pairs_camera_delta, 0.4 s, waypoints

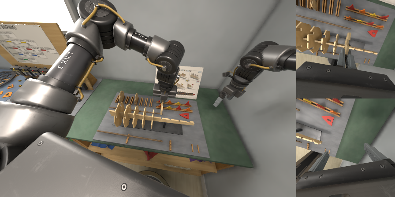R 446 16 588, 0 67 74, 91 -31 29, 110. L 85 13 571, 2 55 84, 99 11 -10, 6. Base. Camera 729, 0 -68 -74

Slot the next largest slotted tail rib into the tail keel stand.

R: position x=+0 y=+0 z=+0 | L: position x=+7 y=+33 z=+2 rotation rx=-0.4 ry=+0.0 rz=+0.0 grip=-6 | base forward=+0 left=+0 turn_left=+0.0
